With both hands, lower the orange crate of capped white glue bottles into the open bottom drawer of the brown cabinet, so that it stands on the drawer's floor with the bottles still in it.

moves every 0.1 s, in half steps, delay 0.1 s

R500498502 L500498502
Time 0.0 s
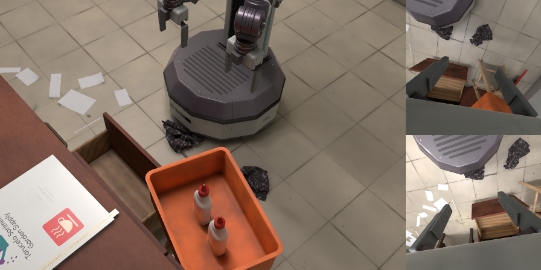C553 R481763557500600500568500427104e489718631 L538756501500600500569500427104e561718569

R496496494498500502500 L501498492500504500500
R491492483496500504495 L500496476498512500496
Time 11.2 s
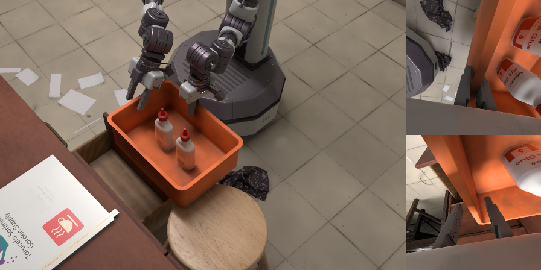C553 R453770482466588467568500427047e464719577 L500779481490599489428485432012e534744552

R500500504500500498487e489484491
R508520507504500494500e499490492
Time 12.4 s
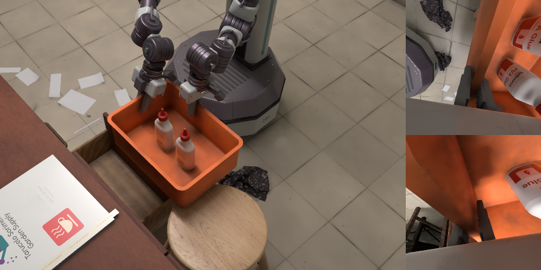C553 R456780485472592472568499427016e463715574 L500779481490599489428485432012e535744552

hold
R500498502
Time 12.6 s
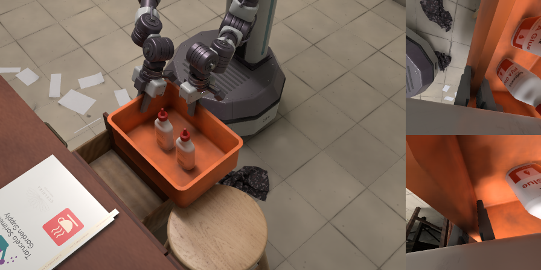C553 R456780485472592472568499427016e463715574 L500779481490599489428485432012e535744552

hold
hold
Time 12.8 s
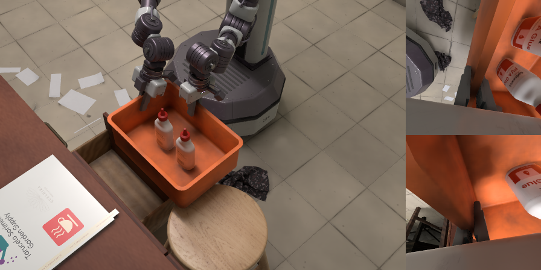C553 R456780485472592473568499427004e463715574 L500779481490599489428485432012e535744552

hold
L500494502500500502510
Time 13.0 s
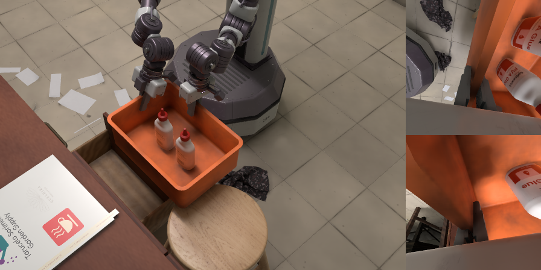C553 R456780485472592473568499427004e463715574 L500779481490599489428485432012e535744551

hold
hold
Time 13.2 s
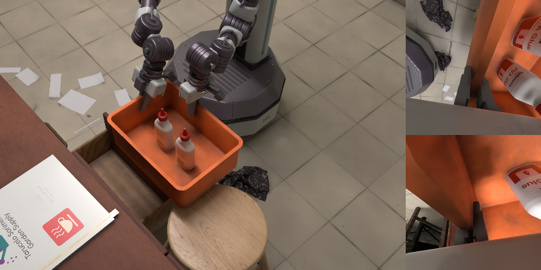C553 R456780485472592472568499427003e463715574 L500779481490599489428485432013e535744552

hold
L500498502500500502520
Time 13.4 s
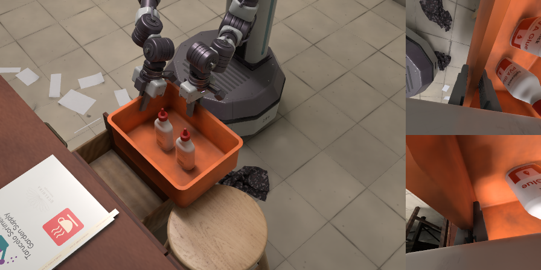C553 R456780485471591472568499427003e463716574 L500779481489599489428485432022e534744552

L508480499496498506500
R500494502 L517460493493496512500
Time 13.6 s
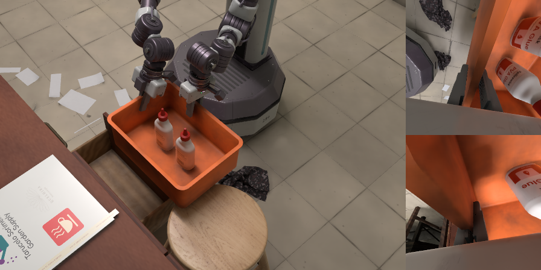C553 R456780485471591472568499427003e463716574 L500779481489599489428484432026e534744552

R500494502502500500500 L514462495493496510500e501502508
L506480498e529508494
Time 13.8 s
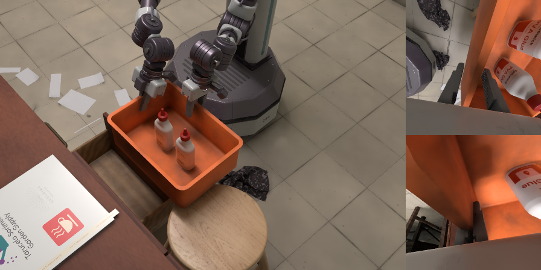C553 R456780485471591472568499427003e463716574 L501775481486598487430480432042e532744554

Le547512485
Le543510483
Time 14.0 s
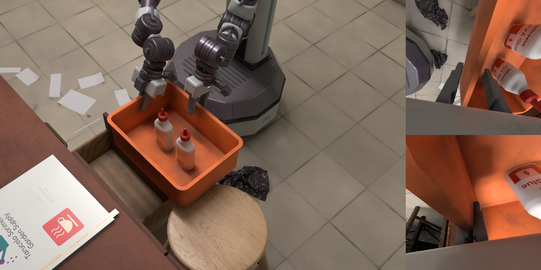C553 R456780485471591472569499427003e463715574 L502773480484598485431478431042e534744554

Le542508481
L506484498496498504512e533506486
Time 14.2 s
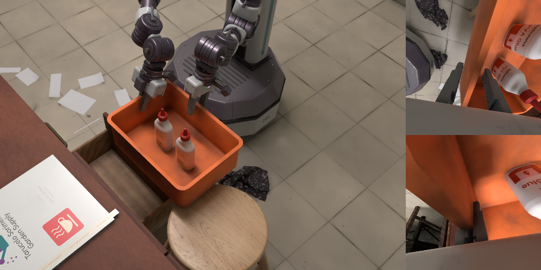C553 R456780485471591472569499427003e463715574 L502773480484598485431478431042e539745552

R502494502 L521448488489494515500e510502503
L534422476484488523517e483498511
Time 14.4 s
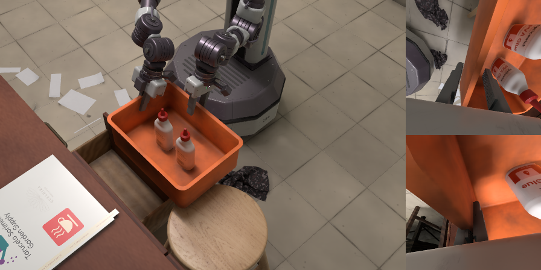C553 R456780485471591472569499427003e463716574 L502772480484597484431477431043e543746551

R500492502500500502500 L539424467486482523500e472494500
L535446457495476520503
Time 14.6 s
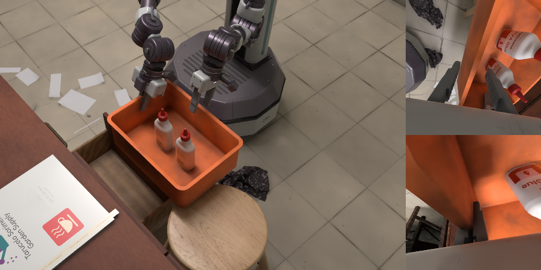C553 R456780485471591472568500427003e463715574 L505765478477595479436468430059e542746552

L528466452503470514500
L526480450507464513500
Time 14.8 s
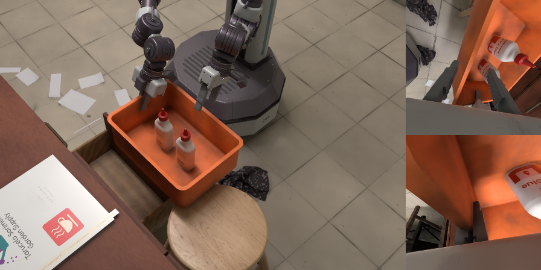C553 R456780484471591472569500427003e463715574 L509759474472592474444462427062e539745551

L526488448509462511500
L526490446509464511500
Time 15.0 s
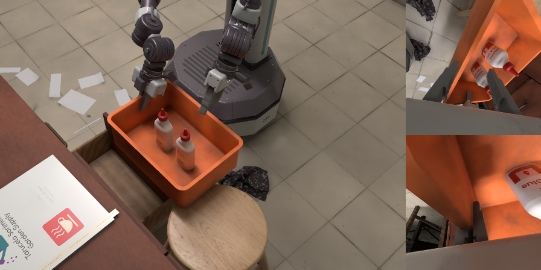C553 R456780484471591472569500427003e463715574 L511757469471592473454462419062e537744547

L524490444511464511500
L522490443511462511503
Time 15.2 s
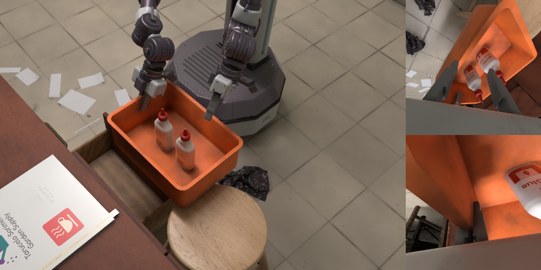C553 R456780484471591472569500427003e463716574 L514756463470592473466463413062e537743542

L520492445511462511500
L516494447509464511503
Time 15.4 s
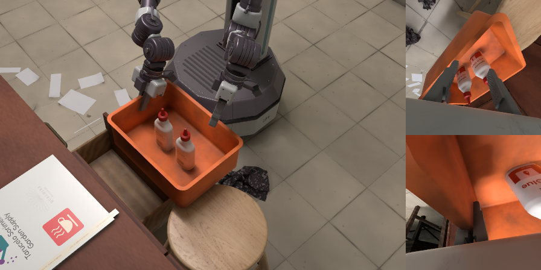C553 R456780484471591472569500427003e463716574 L516756457470592473479466408063e537742537

L514494451509464511500
L510494451509464511500
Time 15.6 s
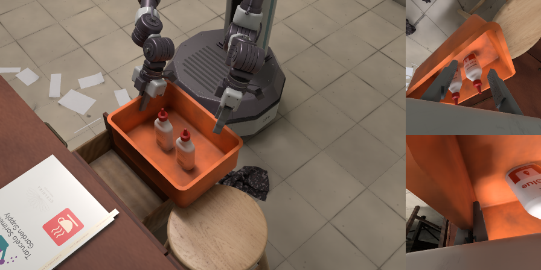C553 R456780484471591472569500427003e463716574 L518756452470591473492469405066e537740532

L508496448511464509500
L504498450511464509500
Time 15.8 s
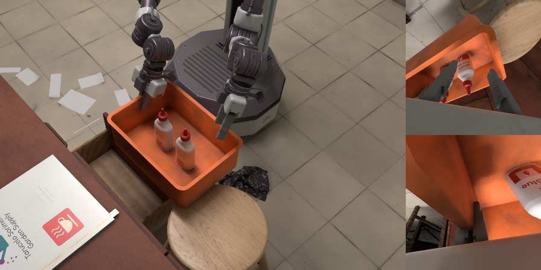C553 R456780484471591472569500427003e463716574 L519755446470591472506473404066e537739528

L500500452511464509497
L495502456511464509496
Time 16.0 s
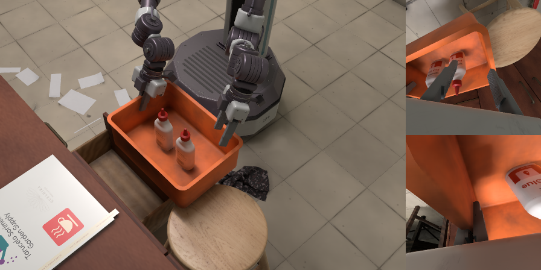C553 R456780484471591472569500427003e463716574 L519755441471592473518477404066e538737523

L491502455513464509500
L491506459511464509500
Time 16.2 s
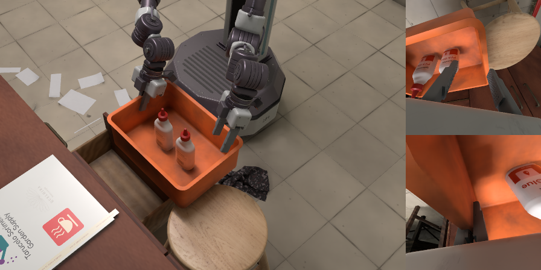C553 R456780484471591472569500427003e463716574 L519756436471592473531482407061e538735519

L491510463511462509500
L488522469512464507488
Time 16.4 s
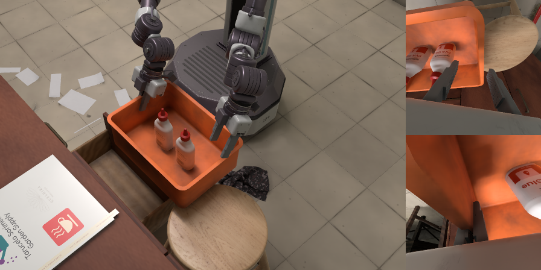C553 R456780484471591472569500427003e463716574 L518757432472592474543488410062e538732516

L486546471512470505500
L486568475510476505477
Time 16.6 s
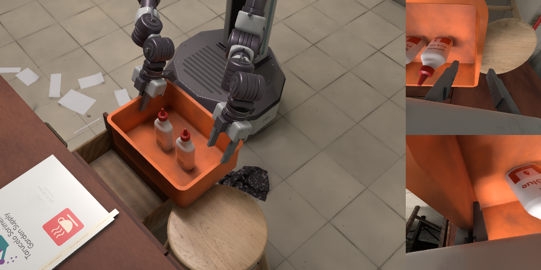C553 R456780484471591472569500427003e463716574 L517759428473593474554493416057e537731513

L487582483506482502500
L488578493504486500472
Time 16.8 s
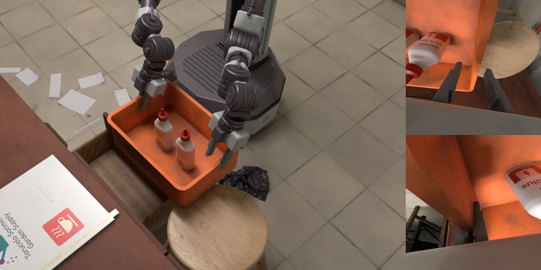C553 R456780484471591472569500427003e463716574 L515766425474593476561497421044e535729512

L492566497504488500500
L496544500
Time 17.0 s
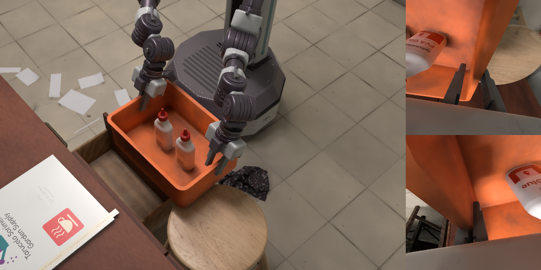C553 R456780484471591472569500427003e463716574 L514774424474594476565499424027e533729512

L498520502500496500500
hold
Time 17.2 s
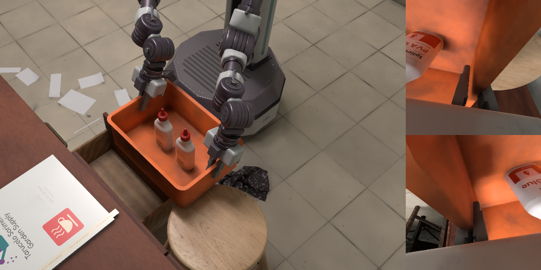C553 R456780484471591472569500427003e463716574 L514779424475594477568500427016e532728512

hold
L500496502500500500484
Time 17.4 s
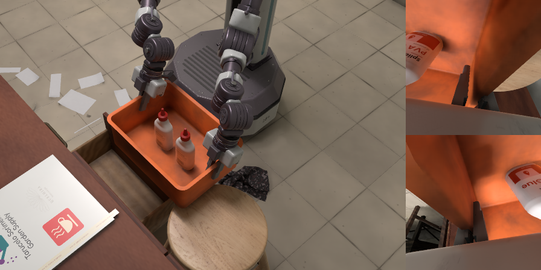C553 R456780484471591472569500427003e463716574 L513780424475594477568500427016e532728512

hold
hold
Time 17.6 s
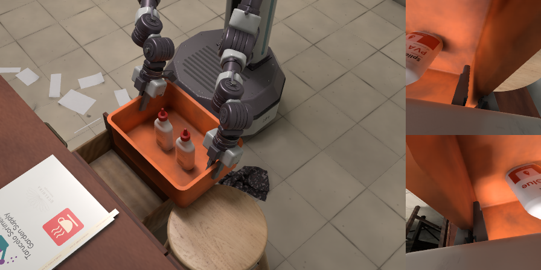C553 R456780484471591472569500427003e463716574 L513780424475594477568500427016e532728512

hold
hold
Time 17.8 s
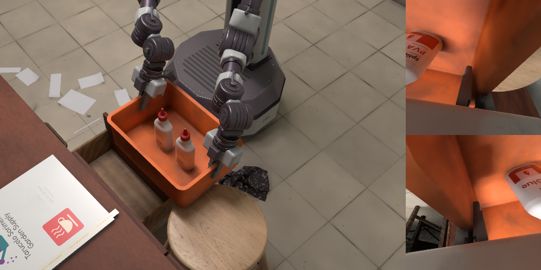C553 R456780485471591472569500428003e462716574 L514780424475594477569500427006e532728512

hold
hold
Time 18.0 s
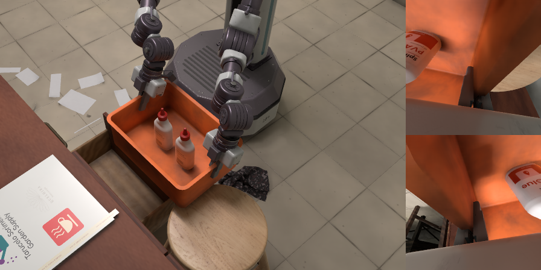C553 R456780485471591472569500427003e462716574 L514780424476594476569500428004e532728512

hold
R502492502 L498492504
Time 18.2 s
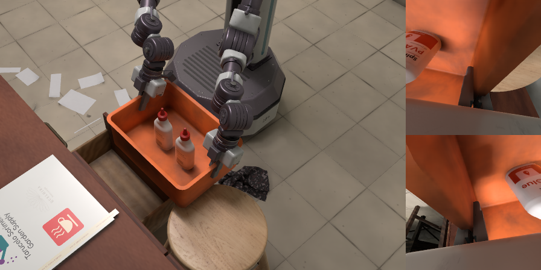C553 R456780485471591472569500427003e462716574 L514780424476594476569500428004e532728512

R502484502 L498484504
R502476502 L498476504
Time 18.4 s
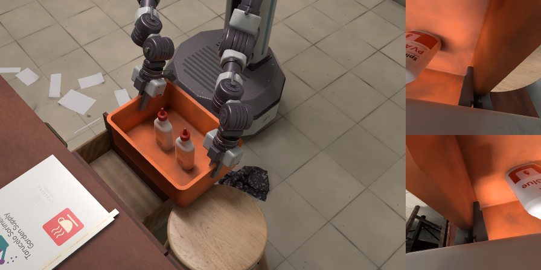C553 R455780485470591472569500427003e462716574 L514780424476594477569500428004e532728512

R502466500 L498464504
R502464500 L498460504
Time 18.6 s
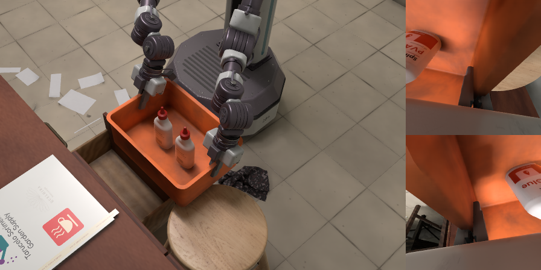C553 R455778485470591472569500427003e462716574 L514779424476594477569500428004e532728512

R504466500 L498462504
R504474502500502500500 L498472504
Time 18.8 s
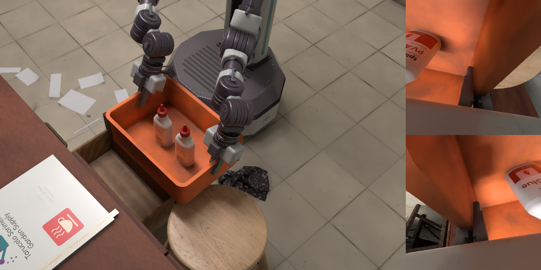C553 R455774485470591472569500427003e462716574 L514775424476594477569500428004e533728512

R502482502 L498480504
hold
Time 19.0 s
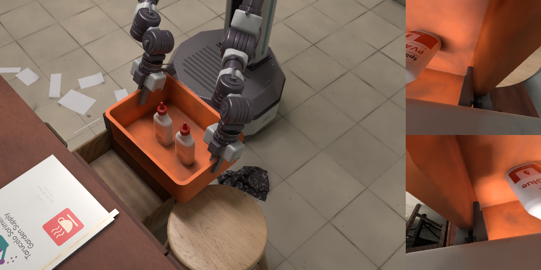C553 R456773485470591472569500427003e463716574 L514774424476594477569500428004e533728511

hold
hold
R486494503 L482492505
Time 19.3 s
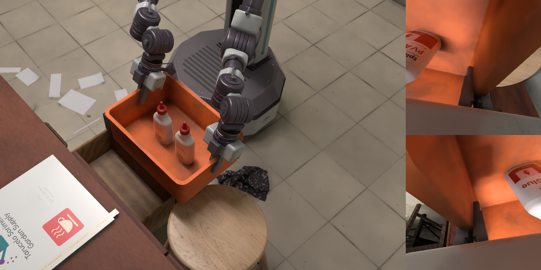C553 R455772485470591472569500427003e463716574 L514773424476594477569500428004e533728511

R465494505 L461492507
R441494508 L437492511
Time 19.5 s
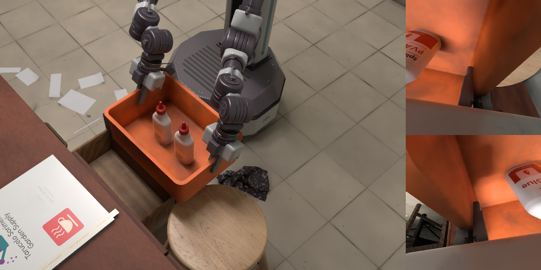C553 R454772485470591472569500427003e462716574 L512773424476594477569500428004e533728511

R427494509 L423492512
R415494510 L411490513
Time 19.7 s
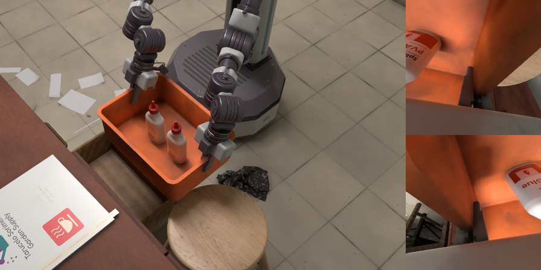C553 R447772486471591472569500427003e460716575 L506773424476594477569500428004e531727511

R411494511 L405490513
R409492513e456472501 L403490515498504502500
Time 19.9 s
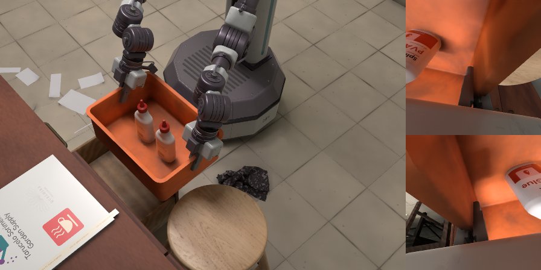C553 R439773487471591472569500427003e456715576 L497773425476594477569500428004e528726512

R407492513 L401492515
R407492511 L401490515
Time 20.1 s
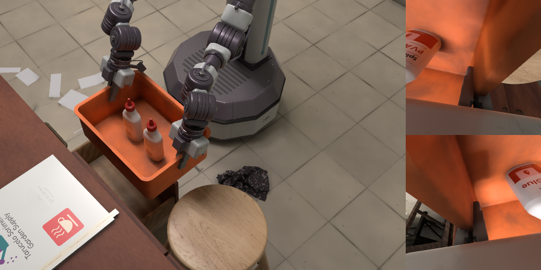C553 R430772488471591472569500427003e451713577 L488773426476594477569500427004e524724512

R407492511 L401490515e442456492
R407492511 L403490515
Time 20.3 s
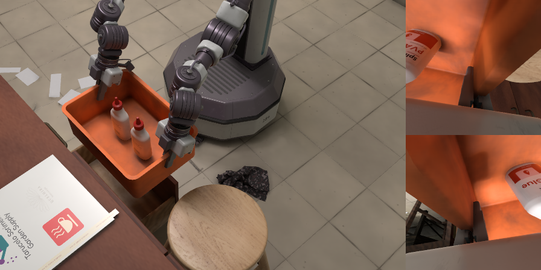C553 R420773489471591472569500427003e447711578 L478773427476594477569500427004e519721511

R411492511 L405490515
R417490510 L413490514
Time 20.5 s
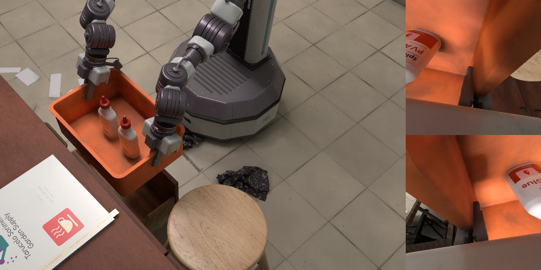C553 R411773490471592472569500427003e443708578 L469774428476594477569500427004e514716511

R427490511500502502500 L421488512
R443490508 L437488511
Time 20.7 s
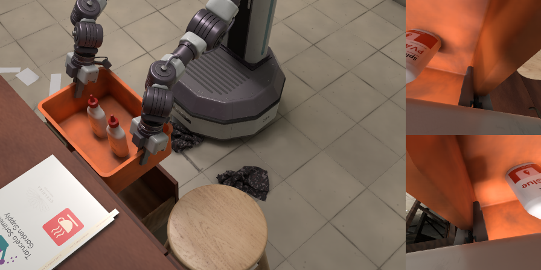C553 R403773491471592472569500427003e440704577 L461774429476594477569500427004e509712510

R457490507 L451488510
R477490506 L471490510
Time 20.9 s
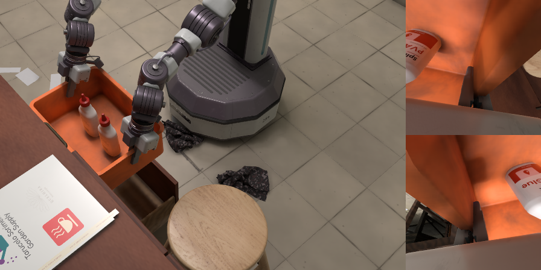C553 R397773491471591472568500427003e439700576 L455773430476594477569500427003e506707508

L487490507
hold
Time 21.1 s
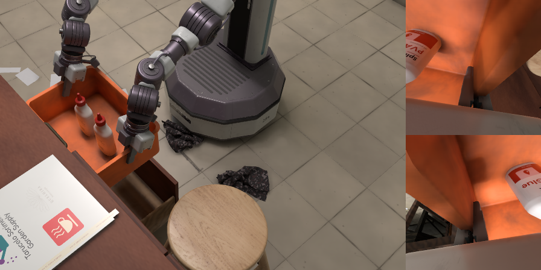C553 R395772492470591472568500427003e438698575 L453773430475594477569500427003e505704507

R504494502
R504494502
hold
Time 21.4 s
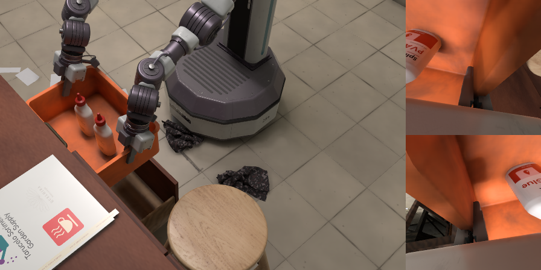C553 R395772491470591472568500427003e438698575 L453773430475594477569500427003e505704507

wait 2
R504498502e505494490 L498496506e498498494
R504506502e505502490 L498504506e498504494
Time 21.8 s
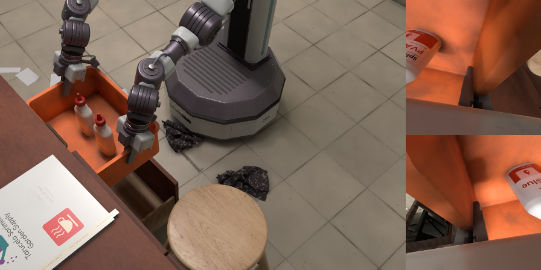C553 R395773491470591472568500427003e438698575 L453773430475594477569500427003e505704507

R504516504e505512490 L498512506e498514496
R504520502e505522492 L498518506e498522496
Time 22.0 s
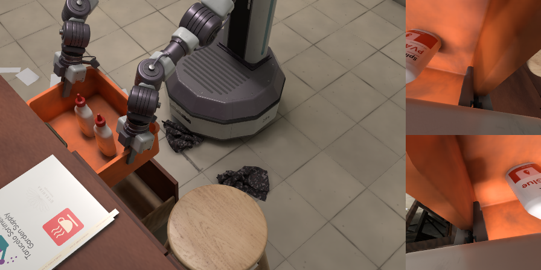C553 R395774491470591472568500427003e438699574 L453775430475594477569500427003e505705507

R504528502e505530492 L498524506e498530496
R504534502e505534490 L498532506e498534496
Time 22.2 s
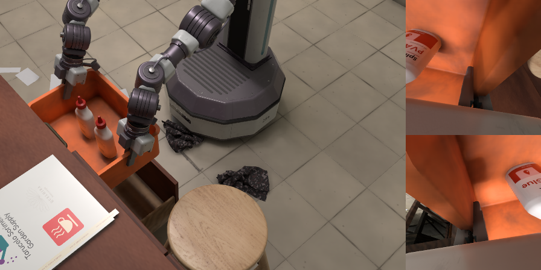C553 R395777491470591472568500427003e438701574 L453777430475594477569500427003e505708507

R504540502e507536490 L498538506e498536494
R504546502e509536487 L498544506e501536492
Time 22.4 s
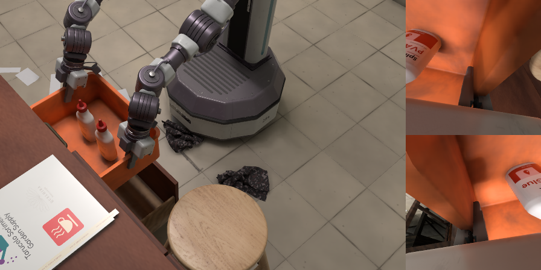C553 R395781491470591472568500427003e438705574 L453782430475594477569500427003e505712507

R504544502e509536489 L498542506e500536494
R504538502e507534490 L498536506e498536494
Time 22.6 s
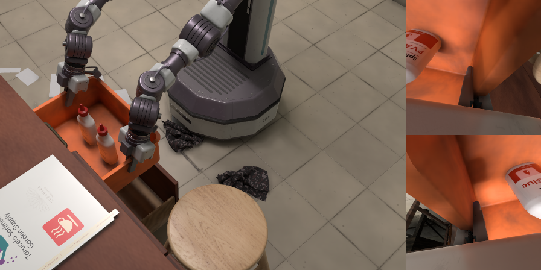C553 R395786491470591472568500427003e439710574 L453787430475594477569500427003e505716507

R504536502e505534490 L498532506e498536496
R504536504e505536492 L498534506e498538496
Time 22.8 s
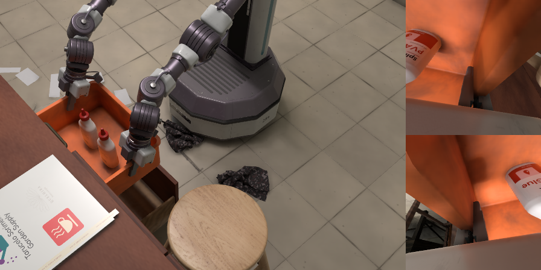C553 R395791491470591472568500427003e439714574 L453792430475594477569500427003e505720507

R504538504e505538492 L498536506e500538496
R504534502e505538492 L498532506e498538496
